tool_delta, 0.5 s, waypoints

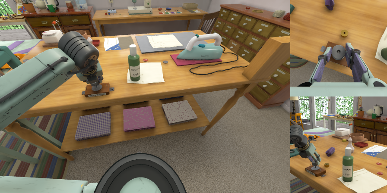R -240 333 411, -29 80 53, 87 0 49, 40. Base. Camera 415, 0 74 67, 100 0 0

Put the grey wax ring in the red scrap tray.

R583526477495499507496
